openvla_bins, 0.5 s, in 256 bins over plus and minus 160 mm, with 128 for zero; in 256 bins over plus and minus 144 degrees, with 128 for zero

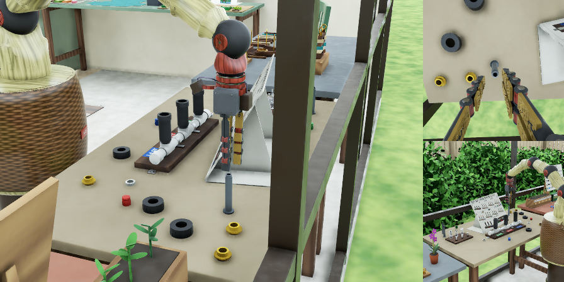R 41 41 1174, 0 92 39, 34 -37 86, 33. Base. Camera 633, -1 -92 -38

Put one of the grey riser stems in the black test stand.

129 129 127 128 128 128 64 128 128 128
